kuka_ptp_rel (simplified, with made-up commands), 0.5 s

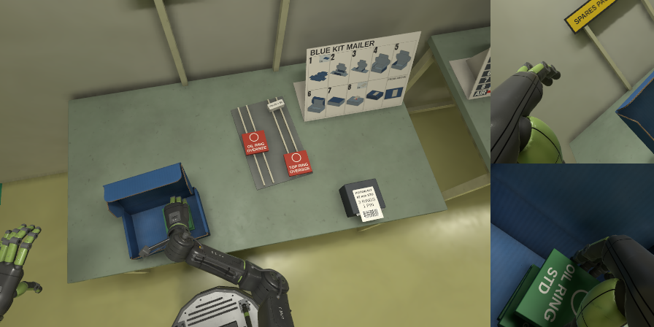R joints 30 12 -45 100 -1 -82 46, 521 -49 877, 11 0 -99, 99 1 11, 86, tips 16 -6 124, 21 97 127, 4 93 126, -12 93 122, -28 94 108. L joints 17 61 5 131 68 -53 12, 463 241 1167, 51 -31 -80, -70 40 -60, 96, tips 15 36 106, 21 -130 107, 4 -131 108, -12 -131 104, -30 -124 84. Torso joints 476. Base. Camera 272 -219 1945, 32 -10 -94, -31 -95 0

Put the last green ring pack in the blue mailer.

R: PTP_REL {A1 0.12, A2 -1.25, A3 0.18, A4 -6.47, A5 2.45, A6 2.21, A7 -1.02}
R: GRIP(71.2)
